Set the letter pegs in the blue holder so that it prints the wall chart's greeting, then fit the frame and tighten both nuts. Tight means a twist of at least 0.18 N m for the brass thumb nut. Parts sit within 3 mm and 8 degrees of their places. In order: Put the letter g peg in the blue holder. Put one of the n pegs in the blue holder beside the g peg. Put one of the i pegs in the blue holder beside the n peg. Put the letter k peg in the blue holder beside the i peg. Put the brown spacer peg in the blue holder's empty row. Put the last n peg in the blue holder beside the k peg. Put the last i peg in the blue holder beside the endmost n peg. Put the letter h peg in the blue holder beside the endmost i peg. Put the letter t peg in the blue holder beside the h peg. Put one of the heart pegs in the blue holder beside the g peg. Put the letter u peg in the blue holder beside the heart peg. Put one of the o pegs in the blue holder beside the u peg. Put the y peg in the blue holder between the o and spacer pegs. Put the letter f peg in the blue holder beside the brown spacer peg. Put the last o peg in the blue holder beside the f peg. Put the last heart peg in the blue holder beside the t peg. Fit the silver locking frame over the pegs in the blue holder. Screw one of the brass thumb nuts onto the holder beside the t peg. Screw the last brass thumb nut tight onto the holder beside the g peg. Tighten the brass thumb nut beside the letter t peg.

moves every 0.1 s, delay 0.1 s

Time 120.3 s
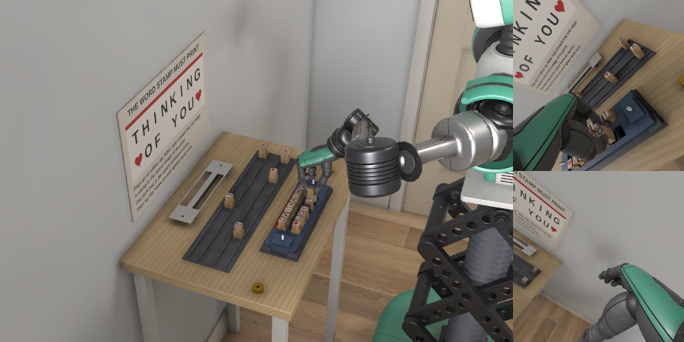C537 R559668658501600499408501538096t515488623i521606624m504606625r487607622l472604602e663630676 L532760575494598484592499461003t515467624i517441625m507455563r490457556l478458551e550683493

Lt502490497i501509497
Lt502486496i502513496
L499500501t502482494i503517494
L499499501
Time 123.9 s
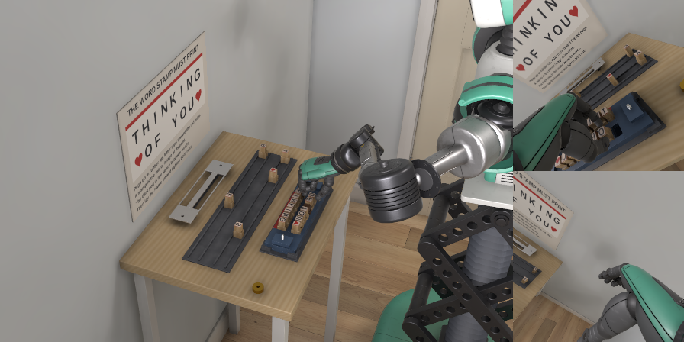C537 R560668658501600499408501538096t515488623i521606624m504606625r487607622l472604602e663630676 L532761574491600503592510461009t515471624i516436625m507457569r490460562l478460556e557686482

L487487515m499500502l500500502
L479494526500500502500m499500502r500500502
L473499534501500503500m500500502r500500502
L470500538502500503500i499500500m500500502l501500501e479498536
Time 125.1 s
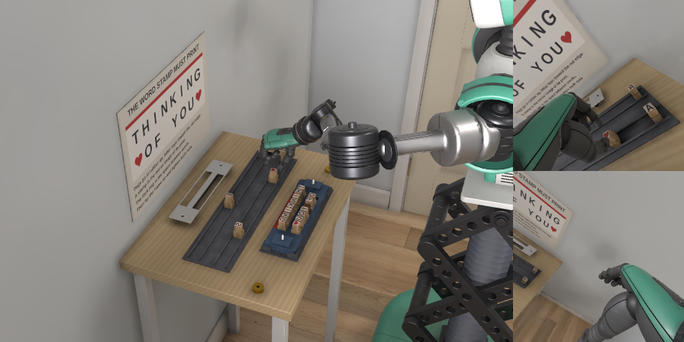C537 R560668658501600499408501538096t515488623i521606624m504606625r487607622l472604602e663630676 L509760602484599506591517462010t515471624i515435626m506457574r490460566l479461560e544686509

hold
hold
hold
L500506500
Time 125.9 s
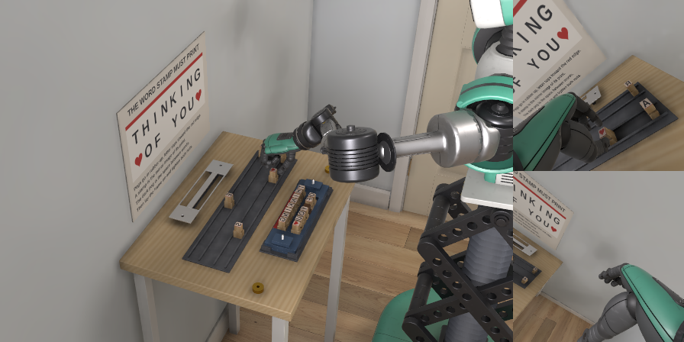C537 R560668658501600499408501538096t515488623i521606624m504606625r487607622l472604602e663631676 L509765601484599506591517462010t515471624i515435626m506457574r490460566l479461560e543689510

L500502500
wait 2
Lt500496500i501504500
hold
Lt500498500i500502500
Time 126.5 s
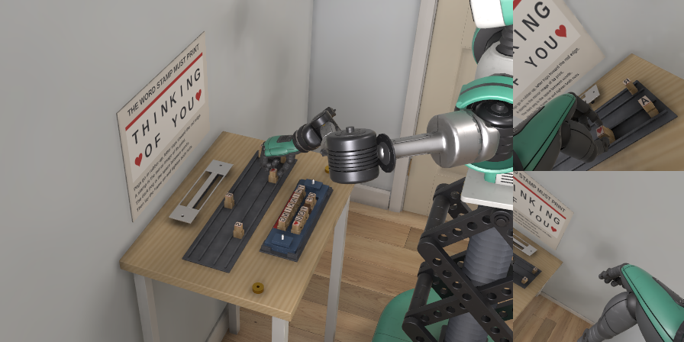C537 R560668658500600499408501538096t515488623i521606624m504606625r487607622l472604602e663631676 L509765601484598506591517462008t515469624i516437626m506457574r490460566l479461560e543689510

Lt500494499i501508498m500500499r500500499l500500499
Lt501486496i502515495m500500497r500500497l501500497
Lt502482494i503518493
L500492500t501484494i502515494m500500497r500500497l501499497e500492500
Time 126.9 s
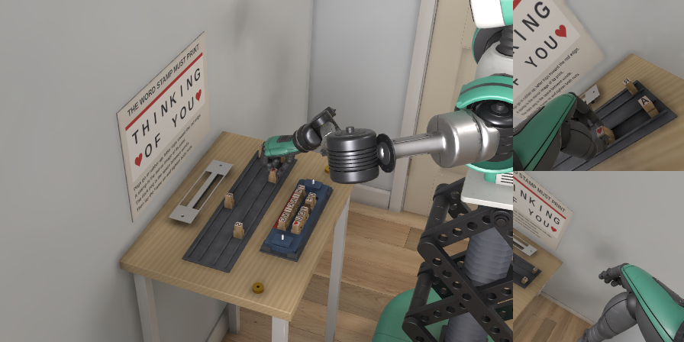C537 R560668658501600499408501538096t515488623i521606624m504606625r487607622l472604602e663631676 L509765601484598506591517462003t515467624i516441625m506456572r490460564l479461557e543689510

L501478499t501486495i502513495m500500497r500500497l501499497
L508467493498500499500t501487496i502512496m500500497
L520466483493500497500m500500497r500500497l500500498
L532474473490499495500t501487496m500500497l500500498e507480482
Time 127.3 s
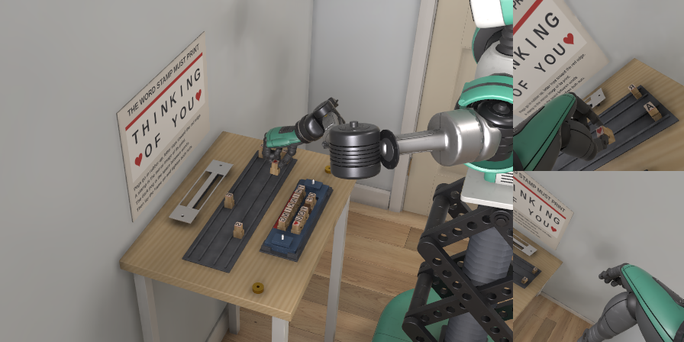C537 R560668658501600499408501538096t515488623i521606624m504606625r487607622l472604602e663630676 L513755598485599503591515461003t515467624i516441625m506456569r490460561l479460554e545683506

L540486466488499494500t501488497i502511497m500500497r500499497l500500498e508484480
L542498463488499494500t501489497i501510497m500500497l500499498e508491481
L541507464489500495500t501490497m500500497r500499498e507497484
L532515472491500496500t501492498i501507498m500500497r500499498l500499499
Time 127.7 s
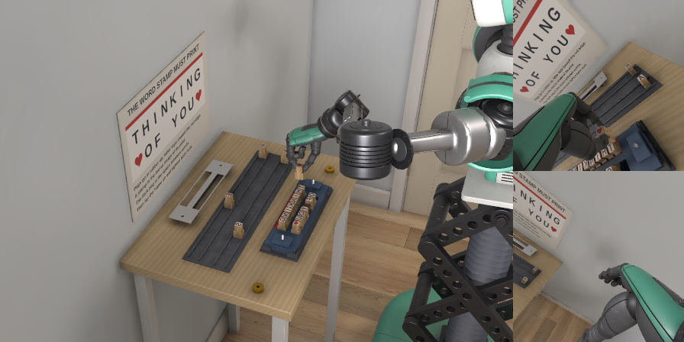C537 R560668658501600499408501538096t515488623i521606624m504606625r487607622l472604602e663630676 L529752584492599488592503461003t515467624i516441625m507456565r490459558l479459552e548678498

L517523485t501495498i501505498m500499498
L505521495t501496499i501504499m500499500r499499500l500500501
Lt501497499i501503499m500500503r500500502
L500503500t501494499i501505499r500500503l500501502
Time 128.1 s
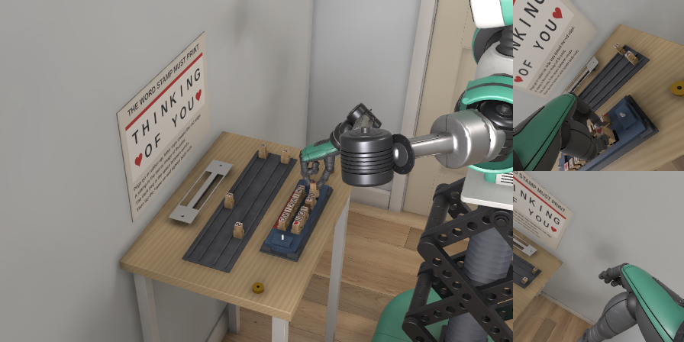C537 R560668658500600499408501538096t515488623i521606624m504606625r487607622l472604602e663631676 L534760580494598484592499461005t515468624i516440625m507455564r490458557l478459552e548681498

Lt501492498i501507498m500500501r500500501l501500501
Lt501491498i501508498m500500499r500499499l500499499
Lt500493498i500507498
L500502500499499501500t500494498i500506498
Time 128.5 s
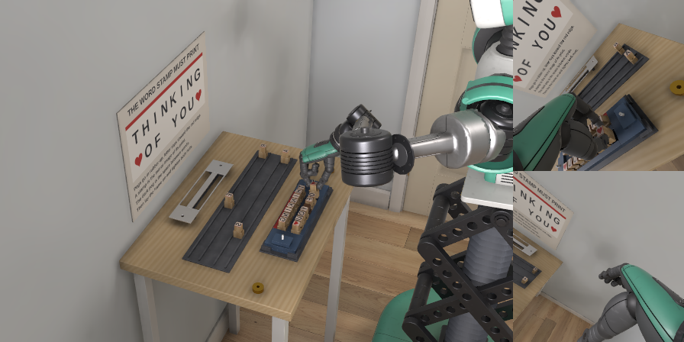C537 R560668658500600499408501538096t515488623i521606624m504606625r487607622l472604602e663630676 L534760580494598484592499461004t516467624i516440626m507456565r490458558l478458552e548681498

L500504501t500496499i500505499l501501501
L500504502500499501500i501504499m500500502r500501501
L499502503501500501500t501496499r500501502l501501502
L500503499506500502500t501497499i501503499m500500503r500501502
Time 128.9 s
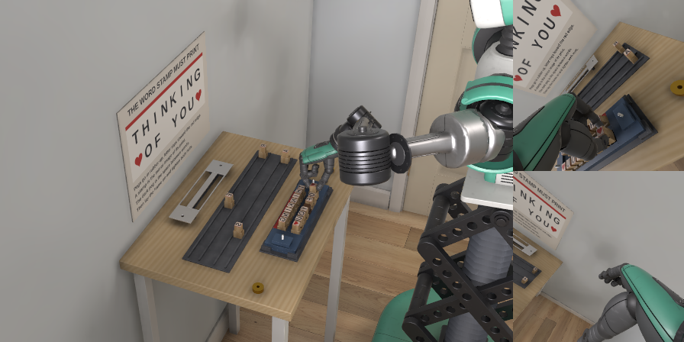C537 R560668658501600499408501538096t515488623i521606624m504606625r487607622l472604602e663630676 L533761580493598483593500462005t515468624i516440626m507456566r490458559l479460553e547682500

L501505495511500503500i500502499m500500503r500500502l500500502
L503507491514499503500r500500502l500501502
L503507492514500503500t501494499i500505499
L502505495510500502500t501491498i501509498m500500499r500500499l500500499
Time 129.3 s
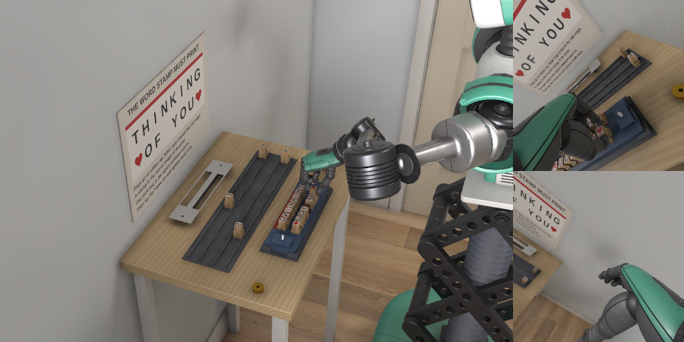C537 R560668658500600499408501538096t515488623i521606624m504606625r487607622l472604602e663630676 L534763579489599498593509463005t516468624i516439625m507456569r490459561l479460555e550685493

Lt501489497i502512496m500500497r499500497
Lt501491498i502510497l501499498
Lt500494498i501507498m500500497r500499498l501499498
Lt500495499i500504499l500499499
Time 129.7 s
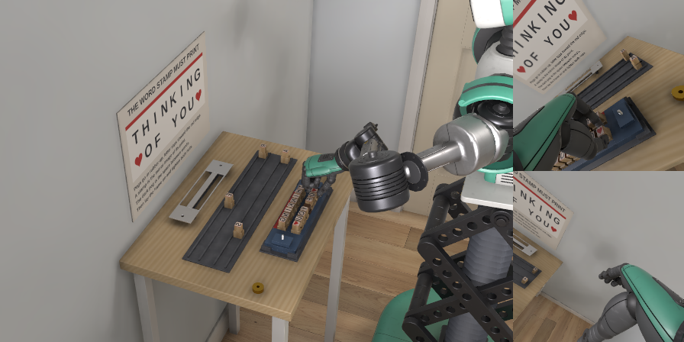C537 R560668658500600499408501538096t515488623i521606624m504606625r487607622l472604602e663630676 L534764578488599504592512464004t516467624i516441625m507456566r490459559l479460553e553687488

Lt500498499i500502499m499500500
Lt501500500i500501500m500500501r500501501l500501501
Lt500501500i501500500l500501501
Lt500501500i500499500
Lt500502500i500498500
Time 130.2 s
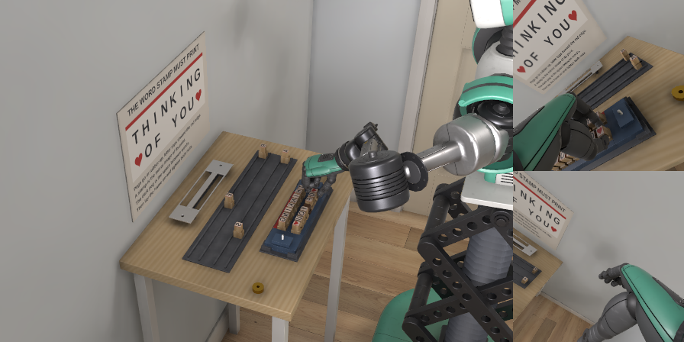C537 R560668658501600499408501538096t515488623i521606624m504606625r487607622l472604602e663630676 L534764578488599504592512464006t516469624i516439626m507456566r490459559l478460554e553687488

Lt500503500i499497500
L500500500
Lt500501500i500498500m500500502r500500502l500500502
Lm499499504r500501504l501501504
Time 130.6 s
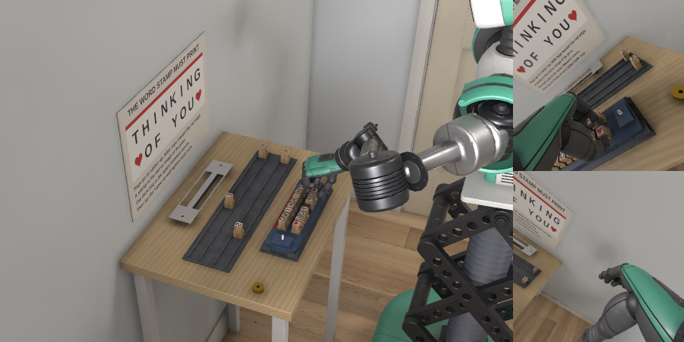C537 R560668658501600499408501538096t515488623i521606624m504606625r487607622l472604602e663630676 L534764578488599504592512464010t515471624i515437626m507456566r490459559l478460554e553687488

Lr500501504
L500495500m500500502r500501504
L500485500m500500502l500500502e502492498
L497479500m500500502e503488496
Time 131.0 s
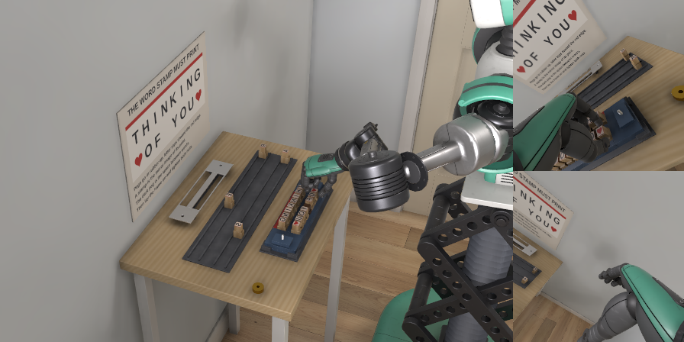C537 R560668658501600499408501538096t515488623i521606624m504606625r487607622l472604602e663630676 L534763578488599504592512464011t515471624i516435626m506455570r490460564l479461558e553686488

L492480501m500500502r500500501
L482485503m500500502
L470489505
L470493504r500500501
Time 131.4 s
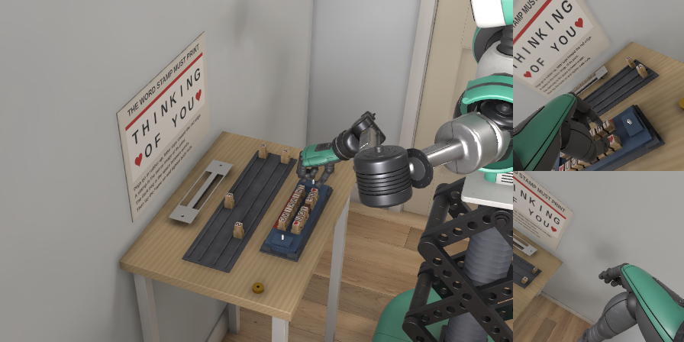C537 R560668658500600499408501538096t515488623i521606624m504606625r487607622l472604602e663630676 L531756579488599504592513464011t515471624i516436626m506455572r490460565l478461559e554683487

L483497502m500501501l500500501
hold
Lm500501501
hold
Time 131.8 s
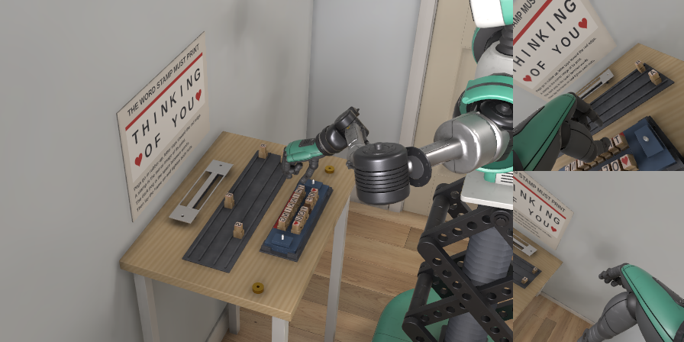C537 R559668658501600499408501538096t515488623i521606624m504606625r487607622l472604602e663630676 L523755580488599504592512464010t515471624i516436626m506456573r490460566l478461560e553683488

Lm500500501
hold
Lt500501500i499498500
Lt499510502i500487502m499499509
